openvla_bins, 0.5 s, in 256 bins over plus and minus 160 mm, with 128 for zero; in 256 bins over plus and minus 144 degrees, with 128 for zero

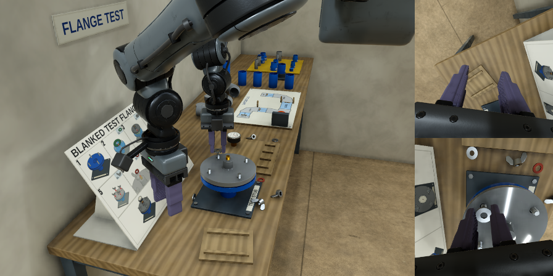R 32 29 1033, 3 89 46, 100 0 -6, 23. L -80 127 683, 3 89 45, -59 -35 73, 47. Base. Camera 636, -3 -89 -45

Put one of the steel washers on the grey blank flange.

129 143 137 128 128 128 0 128 128 128 128 128 128 128 128 128 128
